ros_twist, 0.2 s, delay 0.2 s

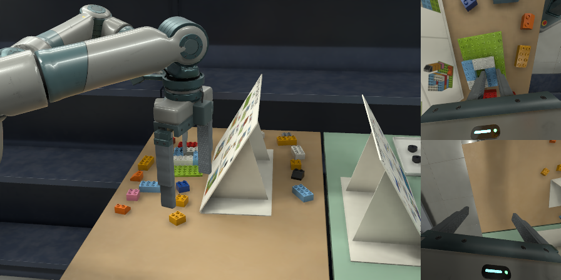R 713 -5 1131, 0 0 -100, 0 100 0, 128. L 333 620 864, 0 0 -100, -91 -41 0, 31. Base. Camera 1147 -775 1604, -41 82 -40, 90 44 -2

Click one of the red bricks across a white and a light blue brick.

right_twist: {linear: {x: 0.000, y: 0.000, z: 0.000}, angular: {x: 0.00, y: 0.00, z: 0.00}}
right_gripper: {position: 0.128}
left_twist: {linear: {x: -0.108, y: 0.105, z: 0.044}, angular: {x: 0.00, y: 0.00, z: -0.42}}
left_gripper: {position: 0.031}
cmd_vel: {linear: {x: 0.000, y: 0.000}, angular: {z: 0.00}}
